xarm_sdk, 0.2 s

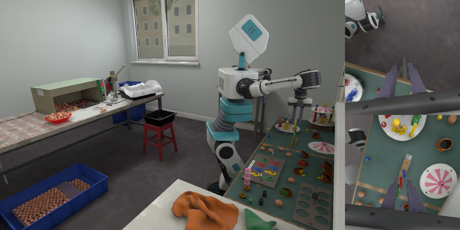R 401 -176 909, 0 1 -100, 91 -42 0, 23. L 400 338 912, -1 0 -100, 17 99 -1, 29. Base. Camera -402 -1484 1448, -1 95 -33, 100 0 -4
right.set_servo_cartesian([400.6, -175.6, 908.9, 179.9, -0.5, 65.0])
right.set_gripper_position(153)
left.set_servo_cartesian([399.8, 338.4, 912.0, -179.7, -0.3, 170.1])
left.set_gripper_position(189)
base.move(0.0, 0.0, 0.0)

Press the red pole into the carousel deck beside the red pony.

right.set_servo_cartesian([387.4, -198.7, 904.9, 179.9, 0.0, 67.0])
left.set_servo_cartesian([399.8, 338.5, 911.9, -179.8, -0.3, 170.1])
base.move(0.1, 0.0, 0.0)
